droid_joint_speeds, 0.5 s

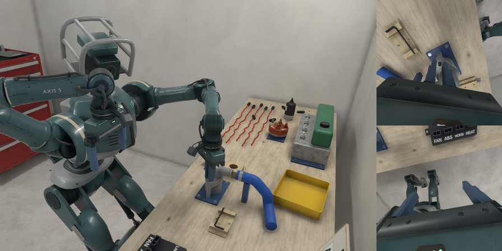R joints 8 132 28 122 144 -93 41, 270 -265 1060, 0 0 -100, 0 -100 0, 110. L joints 106 11 -99 81 -74 87 -64, 480 1 882, 0 0 -100, -75 66 0, 15. Torso joints 247. Base. Camera 735 -789 1480, -36 83 -43, 91 41 3

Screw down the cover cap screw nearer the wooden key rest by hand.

[0.00, 0.00, 0.00, 0.00, 0.00, 0.00, 0.00, 0.00, 0.13, -0.02, -0.18, 0.01, 0.14, -0.13, 2.13, 0.87, 0.001, 0.000, 0.000, 0.000]
